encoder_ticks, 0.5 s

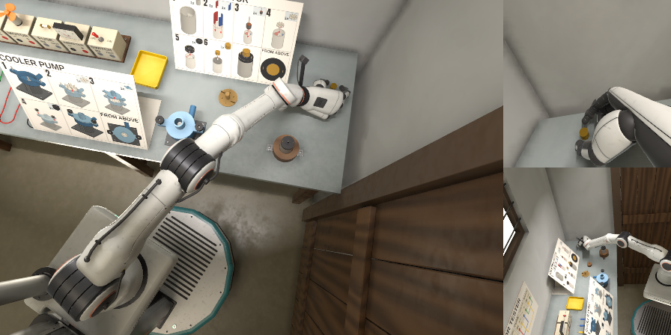R joints 9 75 50 106 -33 -10, 966 -231 20, 71 4 -71, 6 -100 0, 20, tips 22 37 177, 29 95 178, 3 62 106, -14 57 94, -30 55 85. Torso joints 575. Camera 349 -257 1114, 18 11 -98, 53 -85 1
2148,2904,2620,3255,1674,1936,20,22,37,177,29,95,178,3,62,106,-14,57,94,-30,55,85,575

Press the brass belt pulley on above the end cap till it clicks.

2147,2905,2617,3266,1670,1923,16,21,44,176,28,100,178,2,62,106,-15,57,94,-30,55,84,575
